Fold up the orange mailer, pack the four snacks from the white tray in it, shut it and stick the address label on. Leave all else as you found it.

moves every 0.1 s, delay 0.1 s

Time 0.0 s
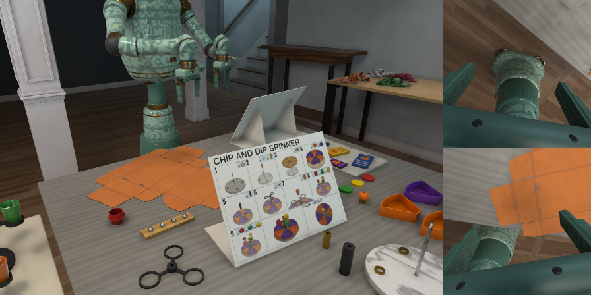C523 R463584581499600500449499414110e391526585 L499589677500600501449500414110e483549745

hold
B500499500
B499496500
B498491500
B498486500
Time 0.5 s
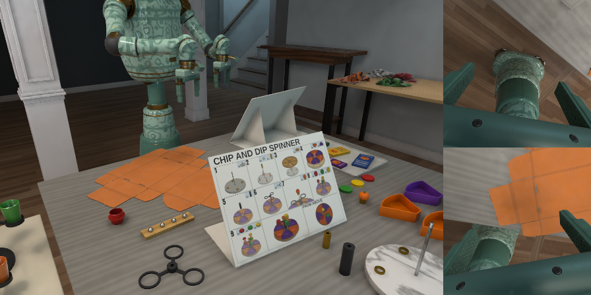C523 R462583580499600499449499414110e390526584 L498589676500600500449500414110e482549744

R498500499 B497482499
B496478499
L499499500 B496474499
B495470500
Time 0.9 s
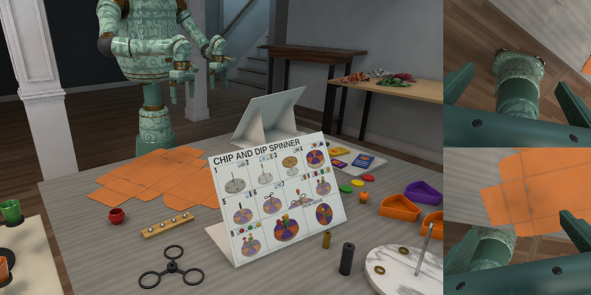C523 R456584573499600499449499414110e384526577 L492589668500600501449500414110e476549736

B494467500
B494463499
B494460499
B493458499
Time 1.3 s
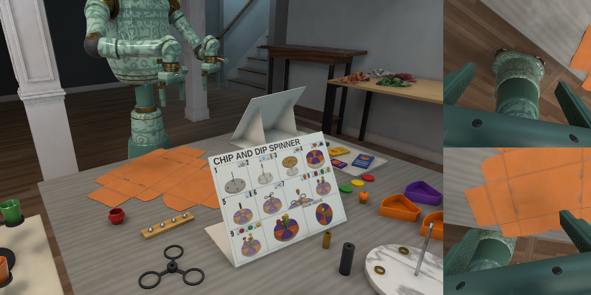C523 R446584561499600499449499414110e374526565 L482589656500600501449500414110e466549724

B492455499
B492453499
B492451499
B491450498
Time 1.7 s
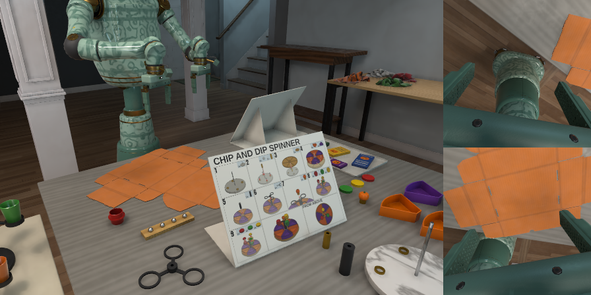C523 R432584545499600500449499414110e361526550 L469589641500600501449500414110e454549709

L500500500 B491449498
B492449499
B492448499
B491448499
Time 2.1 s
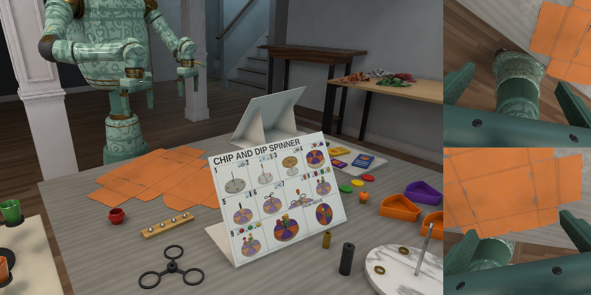C523 R417584528499600500448499414110e346526533 L454589624500600501448500414110e440549692

B491450499
B492451499
B492453499
B492455499
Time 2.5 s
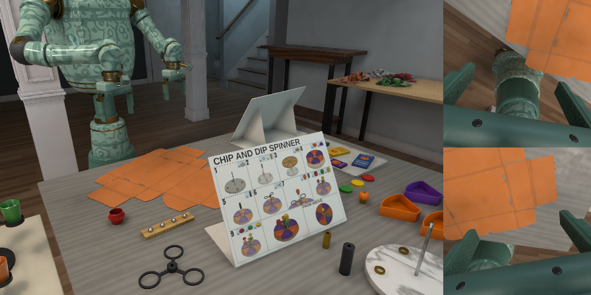C523 R403583512499600500448499415110e332526517 L440589608500600501448500415110e426549676

B492457498
B493459499
B494462499
B495466499
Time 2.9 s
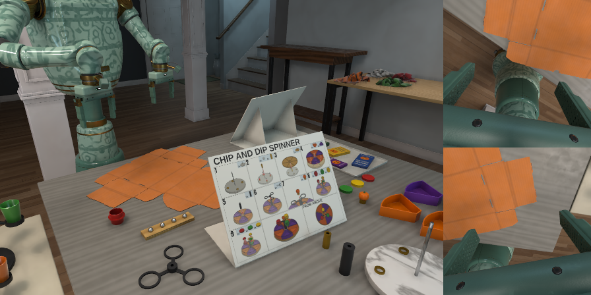C523 R392584498499600500448499415110e319526504 L429589593500600501448500415110e414549662

B495470499
B495474499
B496477500
B497482500
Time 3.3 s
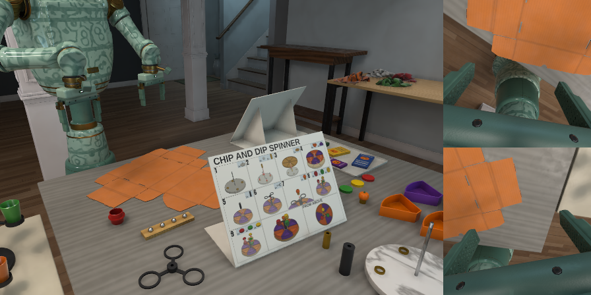C523 R383583490499600500448499415110e311526495 L421589585500600501448500415110e407549653

B498486500
B499491500
B499495500
hold
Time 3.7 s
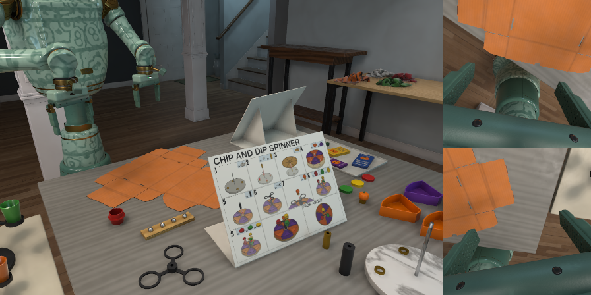C523 R381584486499600500448499415110e308526492 L418589581500600501448501415110e404549650

hold
hold
hold
hold
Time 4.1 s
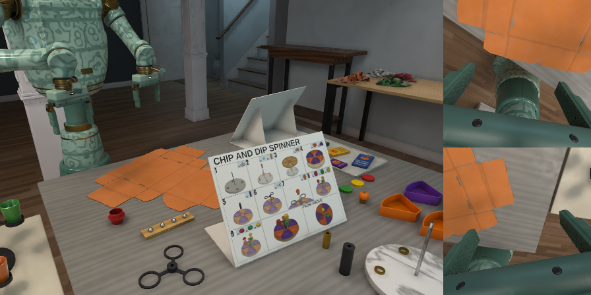C523 R380584486499600500448499415110e308526492 L418589581500600501448500415110e404549650

R501497502 L502497502
R512485508 L520483504
R524472515 L539467507
R532465518 L550459510e536467503
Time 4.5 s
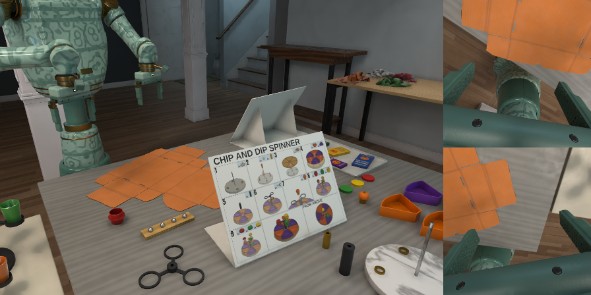C523 R385578489499600500448499415110e313524492 L426582582500600501447501415110e409545650

R532465519 L551458511e536463503
R531464519 L550458510e532461502
R530464518500499499500 L549457509499499500500e528460500
R530465518 L549457509499499499500
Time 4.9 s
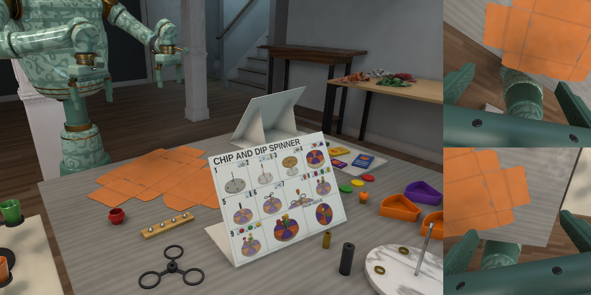C523 R400563496500600499448499415110e327517494 L448565586499600500448500415110e423528651

R529467518 L546460509
R518479512 L528475506
R506492504 L509491503
R498499500
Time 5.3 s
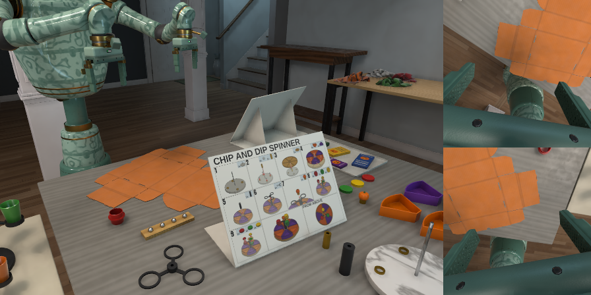C523 R408554501500600499448499414110e336511497 L462554589500600500448500415110e428519650

hold
hold
L500500501
hold
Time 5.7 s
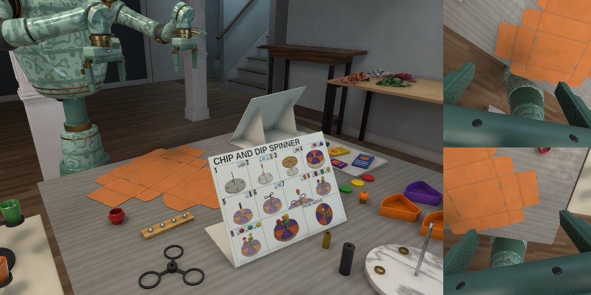C523 R408554501500600499448500414110e336511497 L461554588500600500448500415110e428519650

R498499501
hold
hold
hold
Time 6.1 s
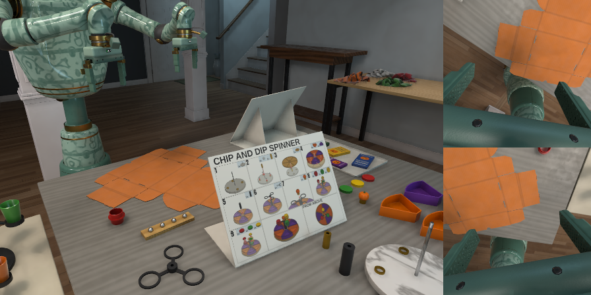C523 R408554501500600499448500414110e336511497 L461554588500600500448500415110e428519650

hold
R499502501 L499502501
R499506501e501503499 L499505501e504499503
R499510501e501505497 L499510501e507500506
R499514500e501509496 L499515501e508504506
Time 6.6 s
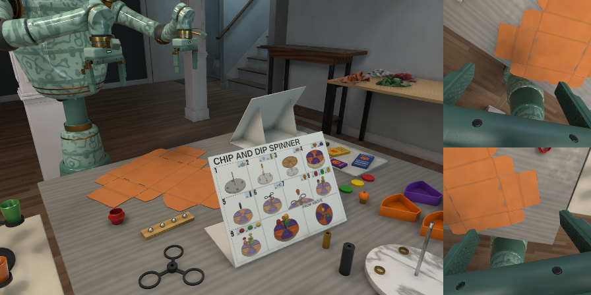C523 R408556501500600499448499414110e336512496 L461556588500600500448500415110e429519651

R499518501501500500500e501513496 L499518500e506509504
R499523501e501517497 L499522501e505514503
R499526500e501519498 L499525501e504516503
R499524500e501519498 L499525501e504516502
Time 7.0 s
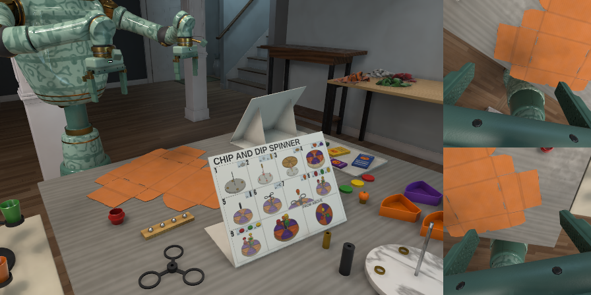C523 R408565501500600500448500414110e336519494 L461565588500600500448500415110e432525653

R499521501e501518497 L499521501e504516501
R499521501e501519497 L499521500e504517501
R499522501e502520497 L499522501e504518501
R499522500e502520497 L499522501e504518501
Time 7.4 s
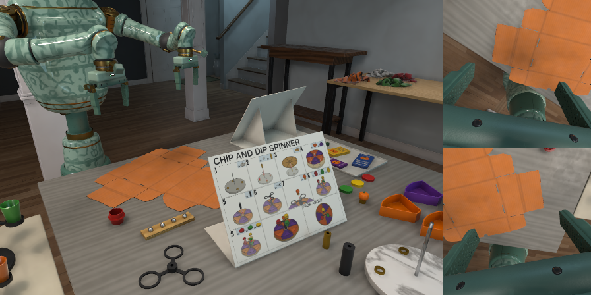C523 R408575501500600500448500414110e336527493 L461575588500600500448500415110e433532655

R499520500e502519497 L499520501e504517500
R498519501e502518497 L499519500e504517500
R498518501e502518497 L499518500500500501500e504517500
R499521501e502519497 L499520501e504518500
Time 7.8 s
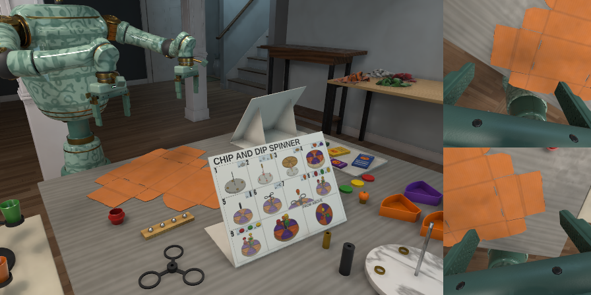C523 R408584501500600500448500415110e336535491 L461584588500600500448500415110e435539655

R499521501e503519497 L499521501e504518501
R499520501e502519497 L499521501e505518501
R499519500e503519496 L499519500e505517501
R499521500e503520496 L499520500e505518501
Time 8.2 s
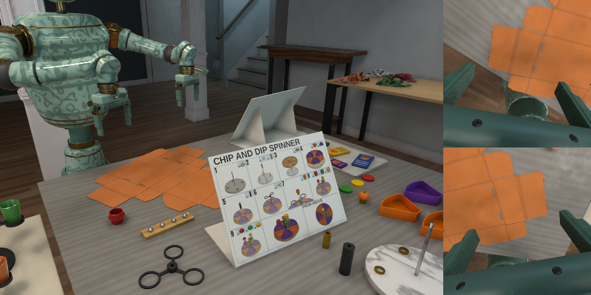C523 R408593501500600500448500414110e336543489 L461593588499600500448500415110e437547656

R499522500e503520496 L499522501e505520501
R499523501e503521496 L499523501e505520501
R499520501e503520496 L499521501e505519501
R499520501e503519496 L499520500e505518500
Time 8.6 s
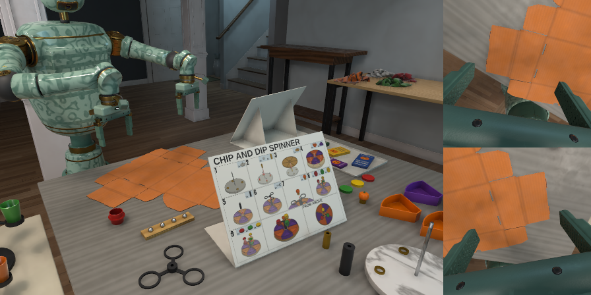C523 R408602501500600500448500414110e336551487 L461602588500600500448500415110e439555657

R499520500e503518496 L499519500e505517500
R499519500e503518496 L499519501e506517501
R499519500e503519495 L499519501e506518501
R499520501e503519495 L499520501e506518501
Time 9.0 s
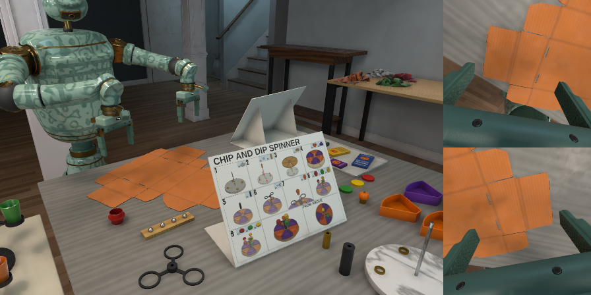C523 R408610501500600500448500415110e337559485 L461611588499600500448500415110e442562658

R499521501e503519495 L499521501e506518501
R499520501e503518495 L499520501e506517501
R499519501e503517495 L499519500e507516500
R498518501e503516494 L499518500e507515500
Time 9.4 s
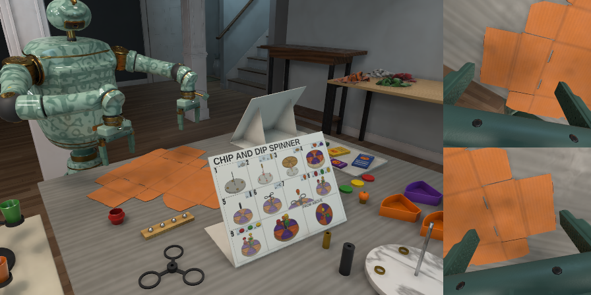C523 R408619501500600500448500415110e337567482 L461620588500600500448500415110e444569659

R499515500e503515494 L499515501e508513501
R499510500e503511494 L499510501e507510501
R499505501e502505496 L499505501e505504500
Re502500499 Le502499500
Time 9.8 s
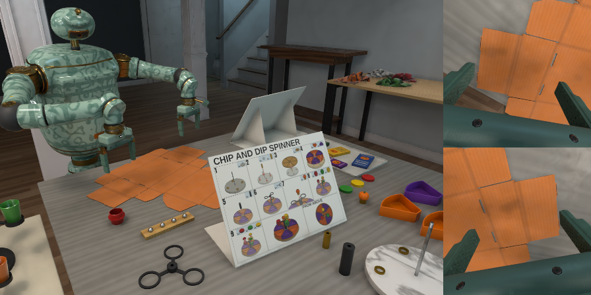C523 R408625501500600500448500415110e338571480 L461625588500600500448500415110e447573660

hold
hold
R499501500
hold
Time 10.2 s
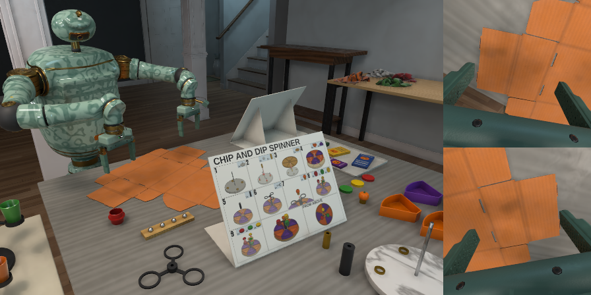C523 R408625501500600500448500415110e338570480 L461625588500600500448500415110e447572660

R500502499500500500469 L501502500500500499469
R506510494 L508510497
R513520488500500500460 L516520493500500500460
R517526484500500500467 L520526491500500500467
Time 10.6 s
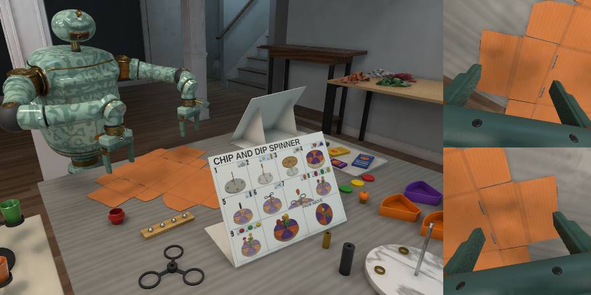C523 R409628499500600500448500414069e340573481 L464628588500600500448500415069e447575657

R518526483499500500460 L521526491500500499460
R517525484499500499469 L520525491499500499469
R517527484500500499471 L521528491499500499471
R517536485 L521537491
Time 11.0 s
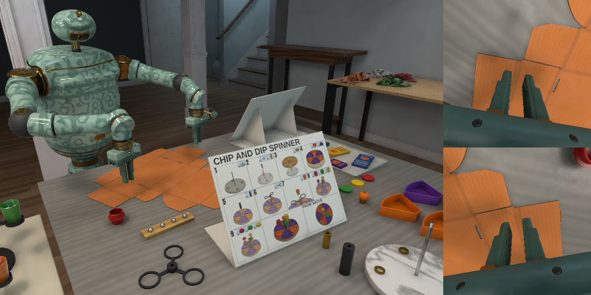C523 R417639492499600500448500414001e346579486 L472639584500600500448500415002e445581650

R515543487499501499500 L519542492
R509530492 L511530495
hold
hold
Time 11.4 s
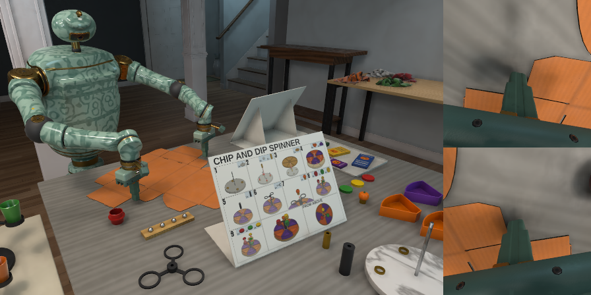C523 R422653487499600500448500415000e350585491 L479653581499600500448500415000e443587643

hold
hold
hold
R499502501 L498503501
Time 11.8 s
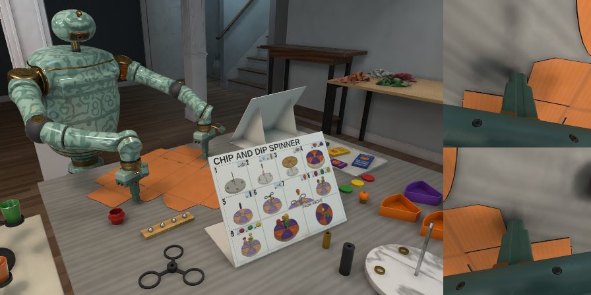C523 R422653487500600500448500415000e350585491 L479653581500600500448500415000e443587643

R499507502 L497508502
R499509502 L497509501
R499506501 L498506501
R500503502 L498503499
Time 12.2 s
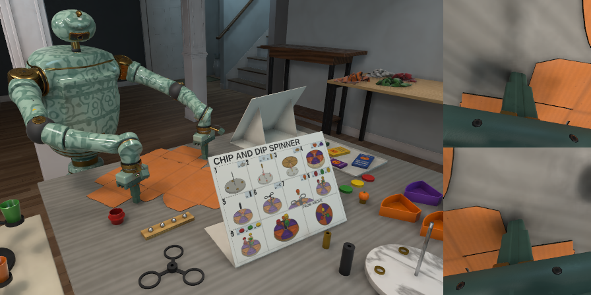C523 R422655488500600500448500415000e350586492 L478655581500600500448500415000e442588643

R501503504 L497502497
R502502506 L496502495
R503501507 L495501494
R502501506 L496501495
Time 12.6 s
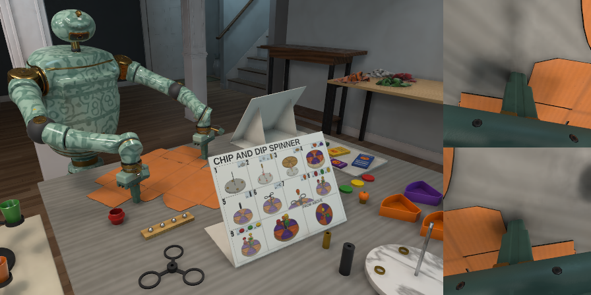C523 R422655489500600499448499415000e351586492 L478655580501600500448501415000e442588642

hold
R501501503
hold
hold
L497495497
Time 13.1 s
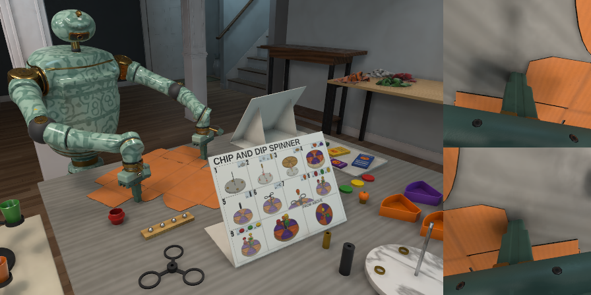C523 R423655489500600499448499415000e351586492 L477655579500600500448501415000e442588642

L496490495
L495483493
L494481491
L492478488
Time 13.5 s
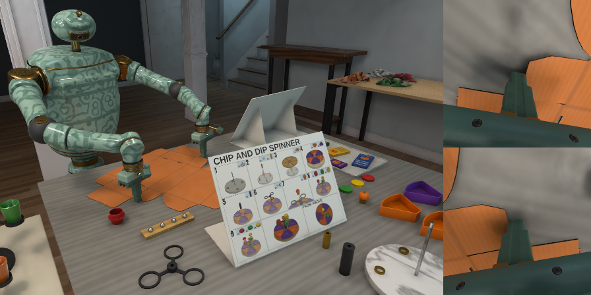C523 R423655489499600499447499415000e351586492 L476651579501600501448501415000e443585642

L489476484
L484478476
L480483469
L476494463497501502500
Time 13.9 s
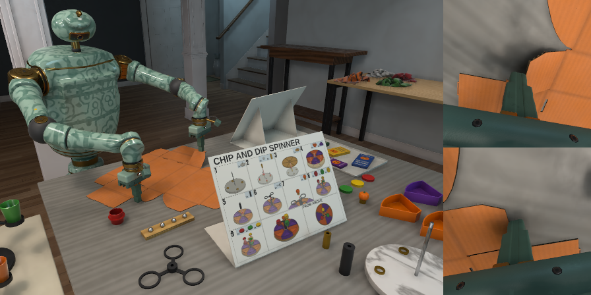C523 R423655489499600499447499415000e352586493 L473641573502600501448502414000e444581637

L476505462496500503500
L479513465492500504500
L481519469490500505500
L486523477491500505500
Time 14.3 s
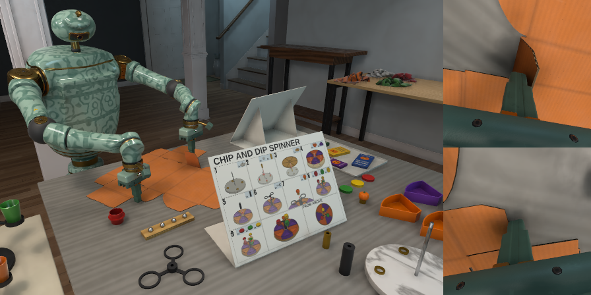C523 R423655489500600499447499415000e351586492 L463644557496600493448492415000e440585628

L491523485493500504500
L495518493495500502500
L498511497
L499507500
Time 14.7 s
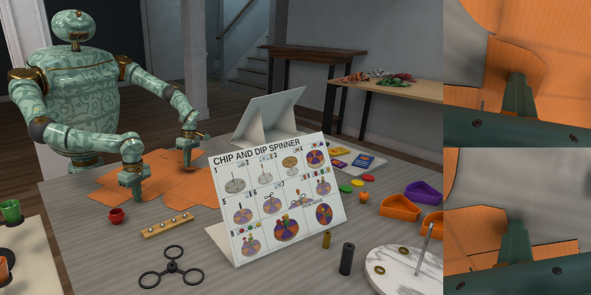C523 R423655489500600499448499415000e351586492 L460653552491598485449483416000e437590626

L500506500
hold
hold
R501501503
